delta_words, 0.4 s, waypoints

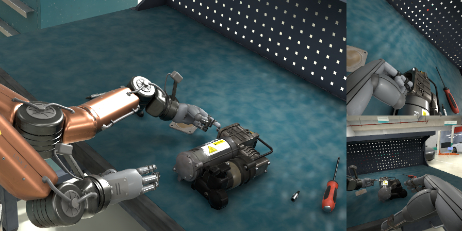R -23 697 866, 2 51 86, 98 -18 8, 81, tips 13 -10 103, 18 89 104, 3 90 105, -11 90 102. L 183 792 1199, 86 17 -48, -36 -47 -81, 0, tips 18 -37 67, 15 -39 104, 5 -37 62, -9 -34 55. Camera 874, 5 54 84, 100 -9 0

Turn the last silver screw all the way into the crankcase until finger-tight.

R right 0 L left 9 down 7 near 7 tipaway 0t500500500i499499500m500500501r500500500
